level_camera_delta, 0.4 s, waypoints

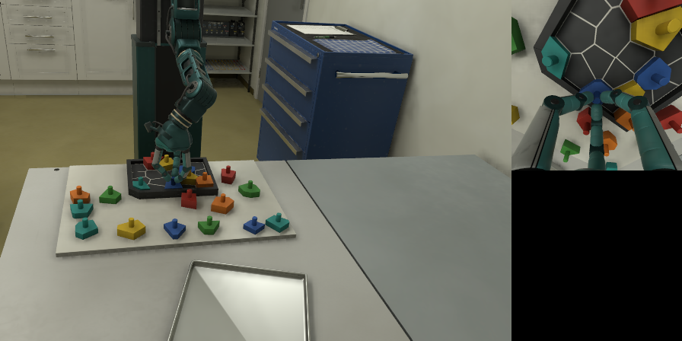R -164 628 1132, 0 100 0, 89 0 46, 13, tips 0 -15 151, 13 8 151, -12 7 152. Base. Camera 691, 5 46 89, 99 -10 0

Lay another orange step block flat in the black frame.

R446475479500512500507t500497501i502501500m496502500
